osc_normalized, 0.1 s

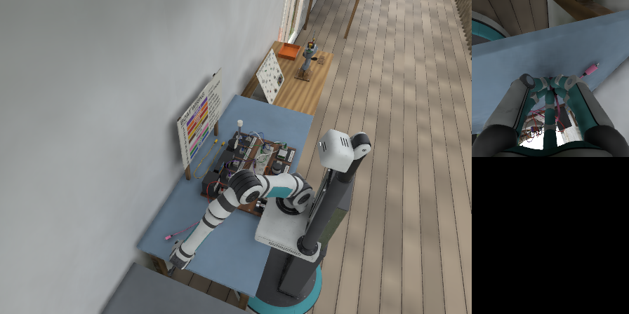R 464 337 838, 26 -46 -85, 41 -75 52, 14, tips 0 -13 146, 12 -4 146, 10 12 147, -10 12 147, -13 -4 146. Base. Camera 70 810 2196, 21 -62 -76, -93 -37 4

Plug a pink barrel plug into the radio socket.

[0.000, 0.000, 0.008, 0.128, 0.068, 0.000, 0.84, 0.000, 0.000, 0.000, 0.000, 0.000, 0.000, 0.000, 0.000, 0.000, 0.000, 0.000, 0.000, 0.000, 0.000, 0.000, 0.000, 0.000, 0.000]
